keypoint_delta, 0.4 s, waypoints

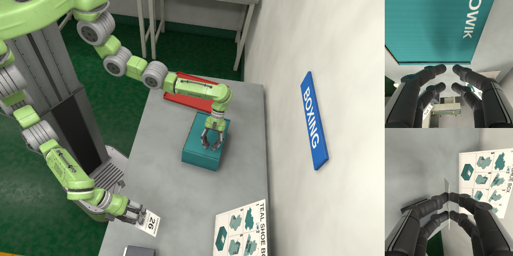R -123 1001 314, 70 70 -12, 69 -71 -12, 0, tips 19 -5 146, 18 6 146, -18 6 146, -18 -6 145. L 159 1042 668, -11 86 -49, 96 -4 -29, 10, tips 19 13 146, 18 -12 146, -18 -13 147, -18 13 147. Base. Camera 2014, 6 80 59, 100 -7 0

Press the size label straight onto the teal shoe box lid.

R559501588499499495499499494t500509495i500486493m500486493r500512494 L500500500t500500500i500500500m500500500r500500500 B500500500
